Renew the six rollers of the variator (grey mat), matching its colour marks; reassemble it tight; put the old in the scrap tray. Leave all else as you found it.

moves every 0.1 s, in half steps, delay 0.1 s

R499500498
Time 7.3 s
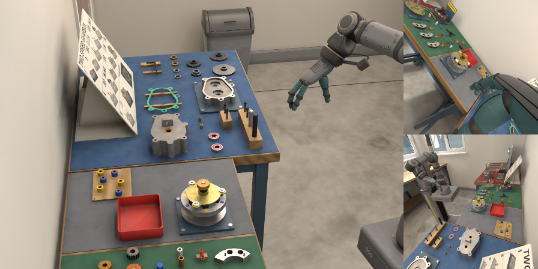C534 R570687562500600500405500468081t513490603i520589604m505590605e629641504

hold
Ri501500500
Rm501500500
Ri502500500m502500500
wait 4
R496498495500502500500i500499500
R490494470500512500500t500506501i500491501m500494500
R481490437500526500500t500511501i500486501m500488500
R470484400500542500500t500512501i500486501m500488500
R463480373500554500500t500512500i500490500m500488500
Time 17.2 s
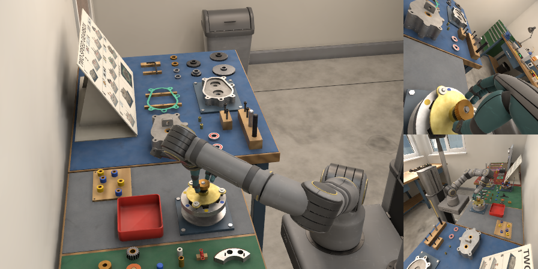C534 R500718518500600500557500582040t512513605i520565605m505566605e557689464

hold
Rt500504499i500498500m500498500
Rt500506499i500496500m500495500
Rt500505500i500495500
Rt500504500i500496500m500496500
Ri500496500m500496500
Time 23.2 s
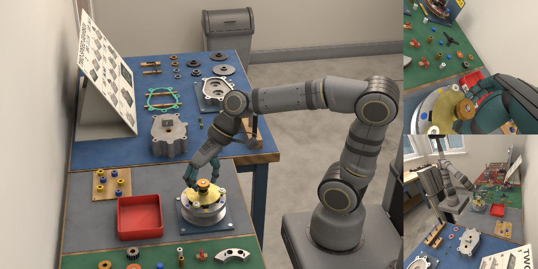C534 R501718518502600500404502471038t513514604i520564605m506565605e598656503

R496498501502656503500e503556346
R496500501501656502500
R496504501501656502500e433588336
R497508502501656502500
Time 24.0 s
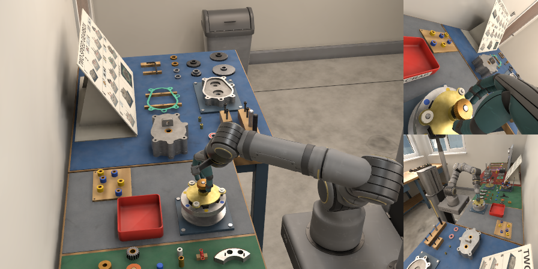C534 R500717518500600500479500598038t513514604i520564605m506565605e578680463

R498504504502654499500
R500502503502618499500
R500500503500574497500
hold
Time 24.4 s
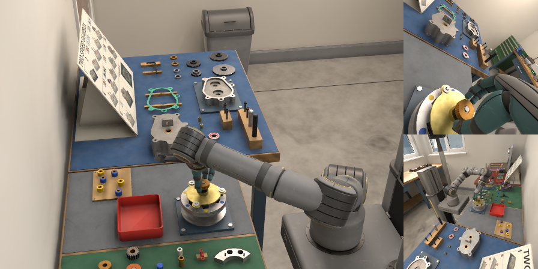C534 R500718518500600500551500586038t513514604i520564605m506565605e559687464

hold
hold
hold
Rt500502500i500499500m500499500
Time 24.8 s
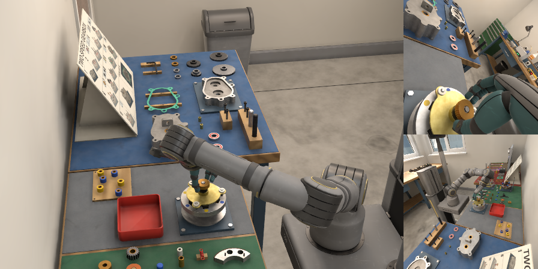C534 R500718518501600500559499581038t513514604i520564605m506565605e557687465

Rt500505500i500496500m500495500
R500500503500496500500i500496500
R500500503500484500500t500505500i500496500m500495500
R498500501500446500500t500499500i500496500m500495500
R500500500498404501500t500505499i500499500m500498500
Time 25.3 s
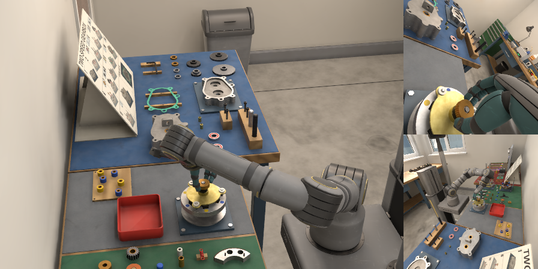C534 R500718518501600500555500583029t513518605i520560605m505560605e559686464

R501498502500372500500t502522494i499491498m499491497e628456484
R501498502501354502500t504540482i498482494m499483492
R500498503501348502500t505545473i497477490m499478488
R500498503501346502500t504541477i497479492m500480490e641418565
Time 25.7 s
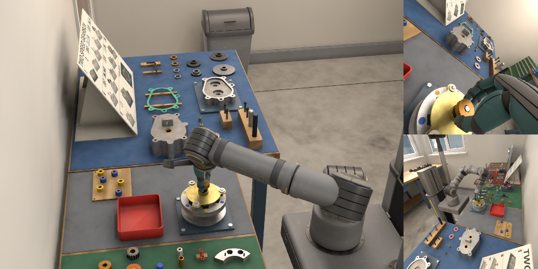C534 R500718518500600499504501600024t514521604i520558605m505557605e574681463

R500498503501346502500t503538480m500480491
R500498503501346502500t502533485i499482494m499483493
R498498501501346502500t501527490i499486496m498486495
R498500501503346500500t500519494i499490498m499490497e550424667
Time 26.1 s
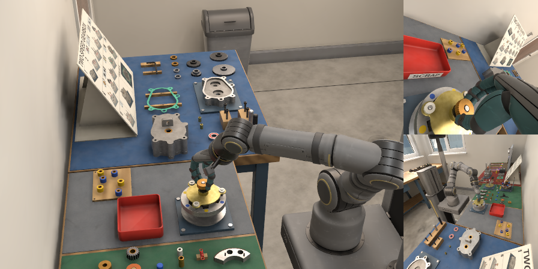C534 R500718518500600499422501563023t514522604i520558605m505558605e598664482

R500500503503346500500t499513496i499493498m500493497
R500502503503346500500t498509498i499494499m500494498
R500502503501346502500t499506498i499496499m500495498
R497502502501346502500t499505499
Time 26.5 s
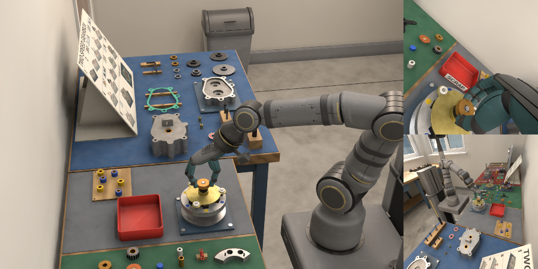C534 R500718518501600500401501487025t513521604i520559605m505559605e598656506

R498500501500344503500t500508498i499494499m500493498
R498500501500344503500t501515496i499491498m500490497
R500500503500344503500t502525492i498487496m500486495
R500500503498344501500t502527491i498486496
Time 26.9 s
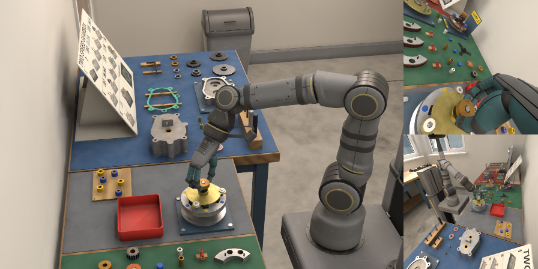C534 R500718518500600501442501418025t513521604i520558605m505558605e582654516

R500498503498344501500t502526491i498488496
R500498503499344498500t502524492i499488497m499488496
R501498502499344498500t502521493i499490497m499490496e394538529
R501500502499352498500t501519495i499491498m500491497
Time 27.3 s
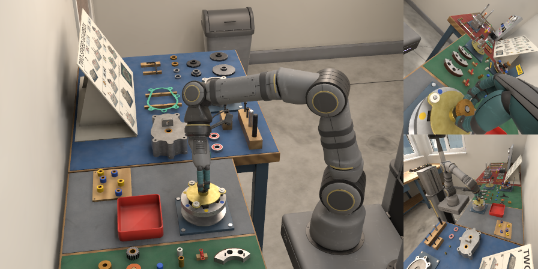C534 R500718518499600500521501402024t513521604i520557605m505558605e563658521

R501498502499390498500t501516495i499493498m500492497
Rt501515496m500493498
Rt501513497i499495499m500494498
Rt501514497i499494499
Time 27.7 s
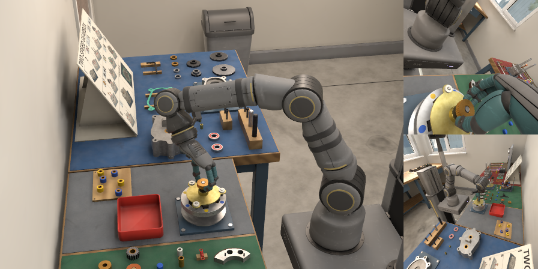C534 R500718518500600500568500427024t513520604i520557605m505557605e556661523

Rt501516496m500493498
R500500503500498500500i499493498
hold
Rt501515496i499494498
Rt501511497i499495499m500495498
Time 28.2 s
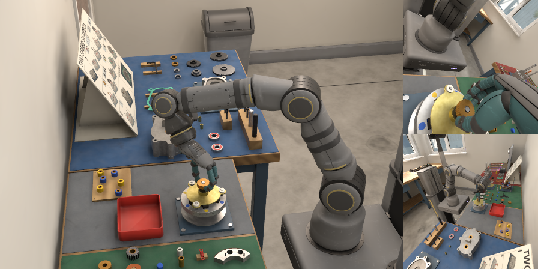C534 R500718518500600500572500430025t513520604i520557605m505558605e555661523

R500500500500504500500t500504500i500498500m500498500
R500500500500516500500t500499500i500501500m500501500
R501500502500554500500t500499500i500501500m500501500
R501500502500596500500t500498500i500502500m500502500
R500498500500628500500t500498500i500502500m500502500
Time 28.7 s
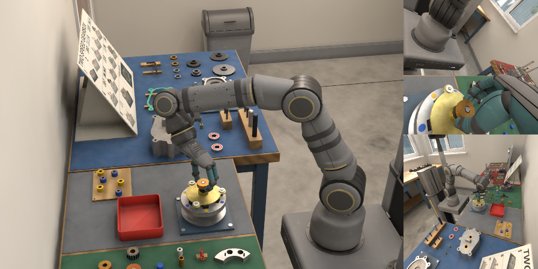C534 R500718518500600500566500425028t512518605i520559605m505559605e557661523

R500498500500644500500t500495500i500505500m500505500
R498498501500650500500
R498498501500652500500t501497500
R498498501498654501500
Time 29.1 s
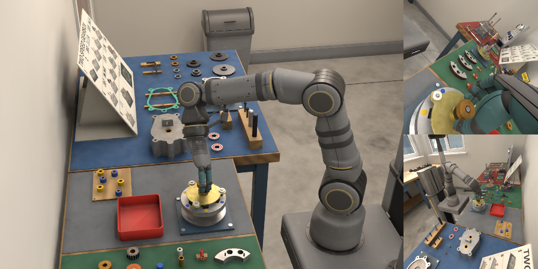C534 R500718518500600501491501400037t512514605i520564605m505564606e574655519

R498498501498654501500
R500498503498654501500
R500498503498654501500
R498498501498654501500e590522416
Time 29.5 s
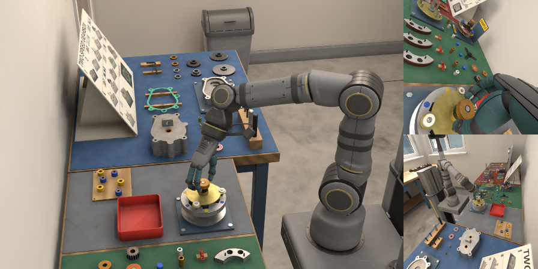C534 R500718518501600501421501439038t513514605i520564605m505565606e593654511

R497498500500654503500m501500500
R497498500501654504500
R497498500501654504500e498550350
R496500501500654503500
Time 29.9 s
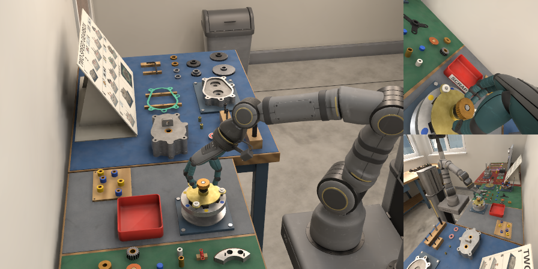C534 R501717518501600500401501515038t513514605i520564605m506565606e601659494

R496504501501654502500e430574343
R495508504500656500500
R497508502500656500500
R497508502500656500500e362584416
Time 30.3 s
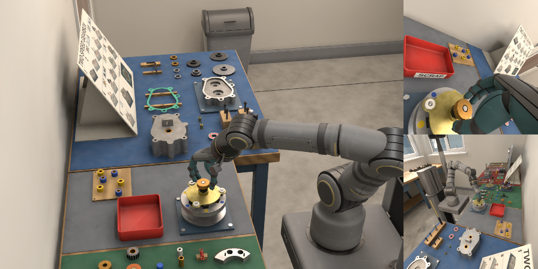C534 R500717518500600500443500582038t513514605i520564605m506565606e589671471

R497506502500656500500
R497504502500654500500
R498504504500648500500
R500502503500608497500
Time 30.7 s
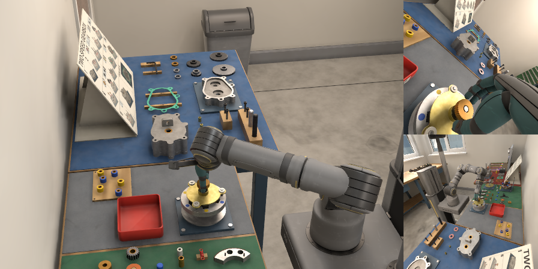C534 R500718518499600500522500598038t513514605i520564605m506565606e567682464

R500502503500564497500
R501500502
R501500502500510500500
hold
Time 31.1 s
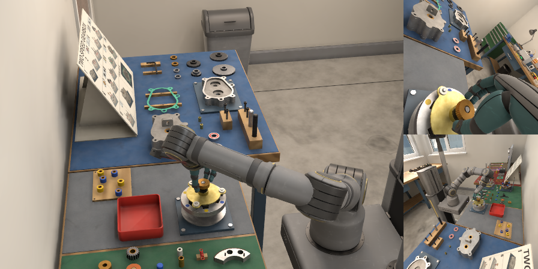C534 R500718518500600500556500583038t513514605i520564605m506565606e559685466

hold
hold
Rt500503500i500497500m500497500
Rt500506500i500495500m500494500
R500498503500494500500
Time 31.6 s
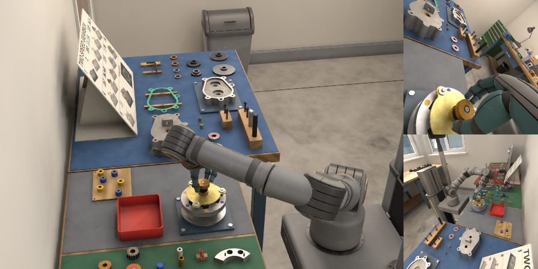C534 R500718518500600500557500582036t513515605i520563605m506563606e559685466

R500498503500484500500t500505500i500495500m500495500
R500498503500446500500t500501500i499500500m500499500
R501500502500404500500t501515496i499494498m499493497
R500500500500372500500t503532488i498486496m499486494e628452494
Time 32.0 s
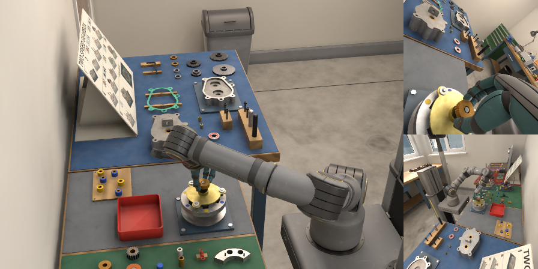C534 R500718518500600500544500590028t513518605i520559605m506559606e565682465

R501498502500354500500t503536484i498483495m499484493
R501498502500348500500t502536483i498483494m499483492
R500498503500346500500t502536483i498481493m500482492
R500498503501346502500t501531487i498483495m500484494e622418606
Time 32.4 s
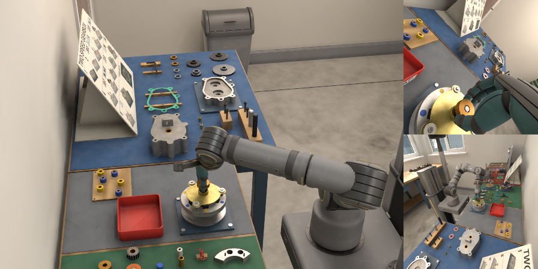C534 R500718518500600499471501596023t515522604i520557605m504557605e587672470

R500498503501346502500t500525490i498487496m500487495
R500498503501346502500t499519494i498491498m499490497
R500500503503346500500t498514496i499493498m500493497
R500502503503346500500t498510498i499495499m501494498e512450653
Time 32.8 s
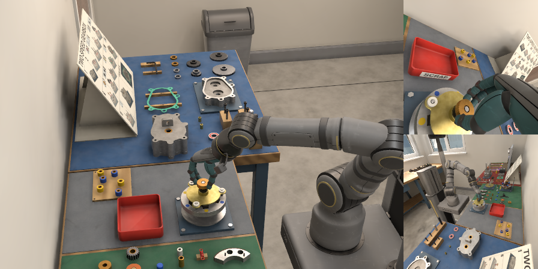C534 R500717518500600499410500544024t514521604i520558605m505558606e601660492

R500502503503346500500t498507498i499496499m501495498
R500500503501346502500t498505499i499496499m501496499
R500500503498344501500
R500500503498344501500t499509498i499493499m500492498
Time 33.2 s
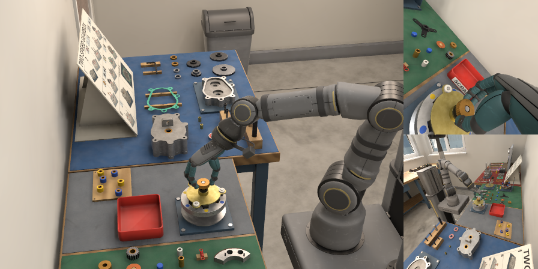C534 R500718518501600500406501465026t513521604i520559605m506559606e595654511

R500500503498344501500t500516496i499490498m499489497
R500500503498344501500t501520494i499488497m499488496
R500498503498344501500i499490497
R500498503497344500500t501518495i498491498m500491497
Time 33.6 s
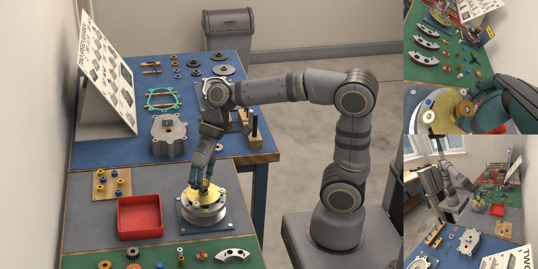C534 R500718518500600501462501407024t513521604i521557605m505558605e576654518

R500498503497344500500t500516496i498493498
R500498503499344498500t500515496m500492497
R500498503499352498500t500514496i499493498
R498498501499390498500t500513497m500493498
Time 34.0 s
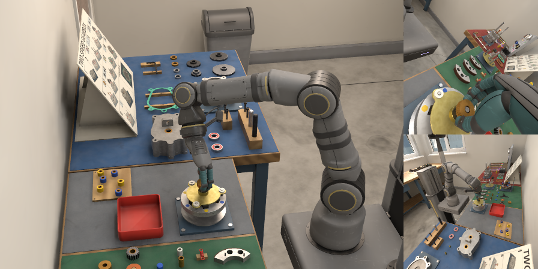C534 R500718518499600501543501410024t513520604i520557605m505558605e559659521

hold
R498498501499472498500t500516495m500492497
Ri499492498
hold
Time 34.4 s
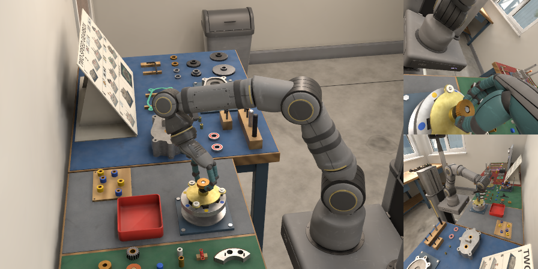C534 R500718518499600500573500431024t513520604i520557605m505557605e555661521

Rt501520494i499490497m500490496
Rt501517496i499492498m500492498
R501498502502504499500t500506499i500497499m500497499
R500498503502516499500t500499500i500501500m500501500
R501498502500554500500t500499500i500502500m500501500
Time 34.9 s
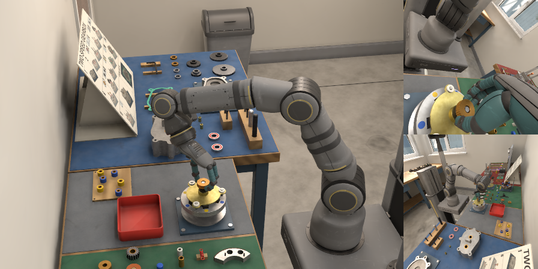C534 R500718518500600500573500432025t513520604i520557605m505558605e555661521

R500498503500598500500t500498500i499502500m500502500
R501498502500632500500t500498500i499502500m500502500
R500496503499648498500t500496500i500505500m500505500
R500496500497654500500m500505500
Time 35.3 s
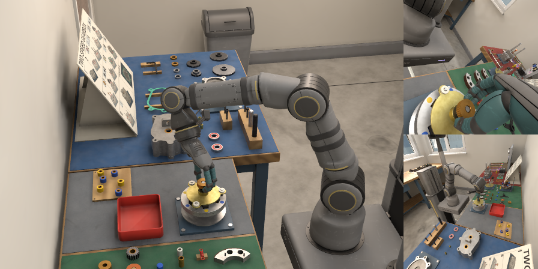C534 R500718518500600501532501405031t513517604i520560605m505561605e565657521

R498496501497656500500m500503500
R498498501498656501500
R498498501498656501500
R498498501498656501500e627504446
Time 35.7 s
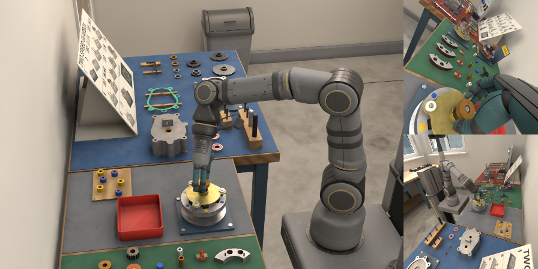C534 R500718518500600501452501412038t513514604i520564605m505565605e584654516

R501498502498656501500
R498498501498656501500
R498498501500656503500
R496498501500656503500e531534375
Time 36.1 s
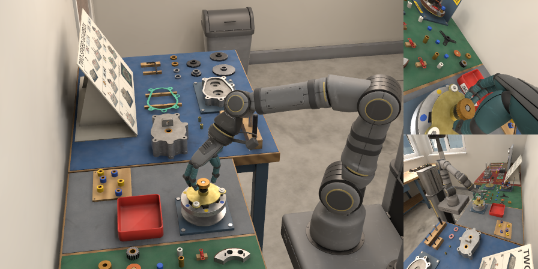C534 R501718518502600500406502466038t513514604i520564605m505565605e597655509

R496498501501656504500
R496500501501658502500
R496504501501658502500e431564350
R496506501500658500500
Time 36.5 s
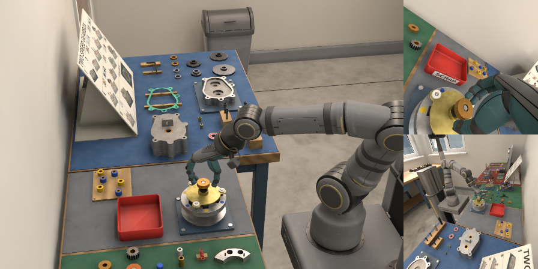C534 R501717518500600499416501555038t513514604i520564605m505565605e598663483

R497508502500658500500
R497508502500658500500e361574417
R497506502502658499500e348574443
R497504502502658499500
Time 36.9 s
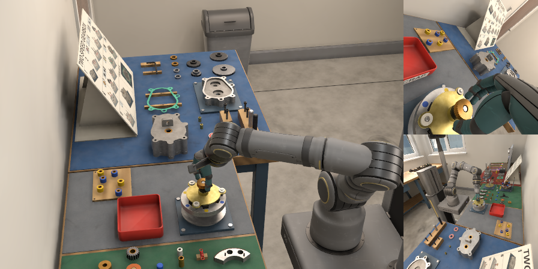C534 R500717518500600499485501599038t513514604i520564605m505565605e579674468

R500504503500650497500
R500504503499610498500
R500502503499566498500
hold
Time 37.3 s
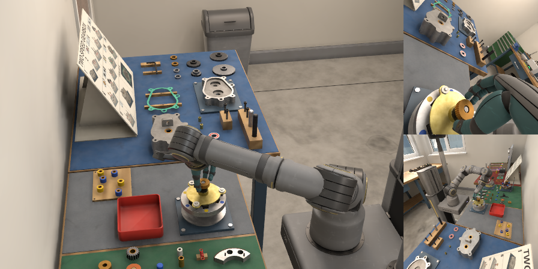C534 R500718518500600500554500584038t513514604i520564605m505565605e560682468

hold
hold
hold
Rt500504500i500498500m500497500
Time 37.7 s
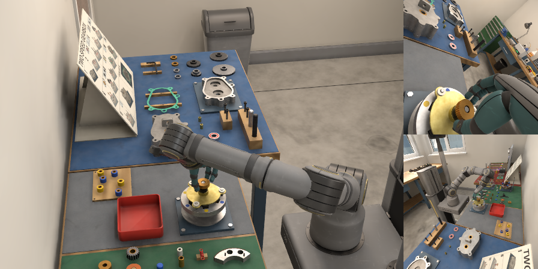C534 R500718518500600500561500579038t513514604i520564605m505564605e559682468

R500500503500498500500t500506500i500496500m500495500
R501500502500494500500i500496500m500495500
R501500502500484500500t500505500i500496500m500495500
R501498502500446500500t500499500i500496500
R500498503500404500500t501510498m500496499
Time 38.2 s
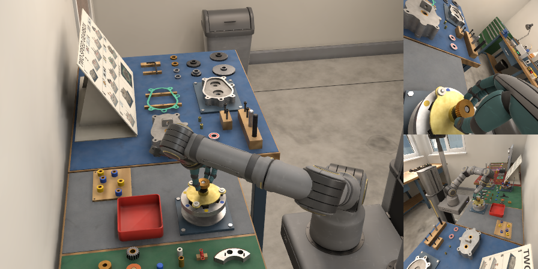C534 R500718518500600500557500582028t513519605i520560605m505559605e561681467

R501498502500372500500t502530489i498488497m500487495
R500498500500354500500t505544476i497479492m499480489
R500498503501348502500t504541477m499480490e645434544
R500498503501346502500t503538481m499480491
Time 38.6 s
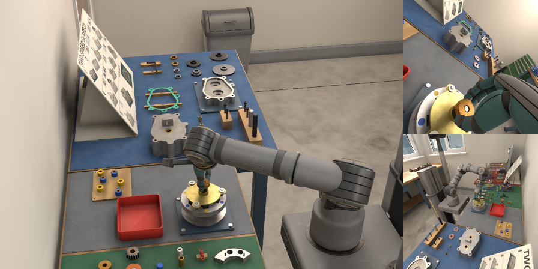C534 R500717518500600499506501600023t514522604i520558605m505557605e576675467

R501498504501346502500t501533485i498483494m501483493
R500498503503346500500t500527490i499486496m502487495
R500500503503346500500t498520493i500490497m502491496e577438644
R500500503501346502500t497514496i500493498m501493497
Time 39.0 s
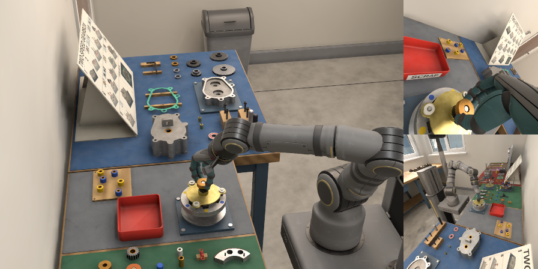C534 R500717518500600499424501565023t515522604i520558605m505557605e599662486

R500500503501346502500t497510497i499495499m500494498
R498500504501346502500t498507498i499496499m501495498
R498502504501346502500i499495499
R497500502501344502500t499510498i499493499m500492498
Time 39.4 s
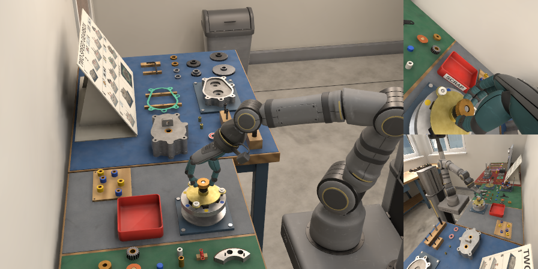C534 R500717518501600499401501489025t513521604i520559605m505559605e599656508

R498500501501344502500t500517495i499490497m499489496
R498500501500344503500t502526491i498486496m499485494
R498500501498344501500
R500498503498344501500m500486495
